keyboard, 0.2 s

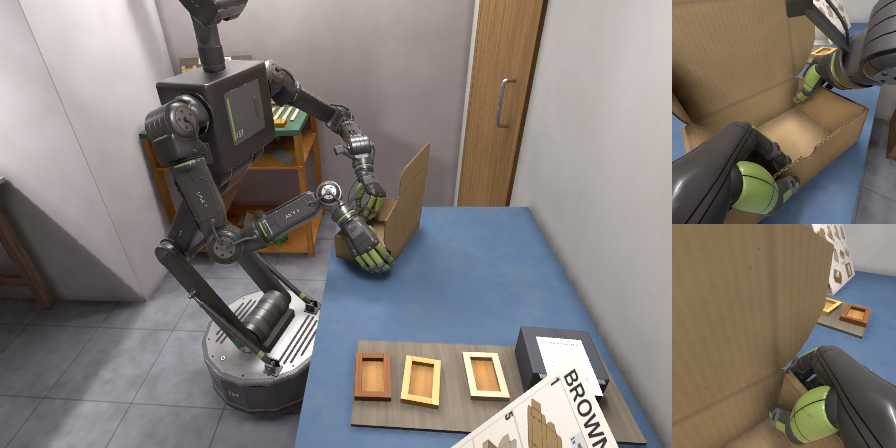R 90 660 851, 57 82 3, 16 -8 -98, 18, tips 18 37 123, 22 67 124, 4 73 125, -12 69 122, -27 71 109. L 34 648 1042, -34 86 -37, -67 5 74, 0, tips 20 -41 123, 23 -54 126, 4 -48 123, -12 -44 120, -26 -50 109. Base. Camera 694, -3 54 84, 100 6 0

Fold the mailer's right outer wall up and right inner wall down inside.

R> a2 f3 s1 k2 e2 j3 x5 thumb 1 8 -3 index 0 -4 0 middle 0 -3 -1 ring 0 -3 0 little 0 -2 0
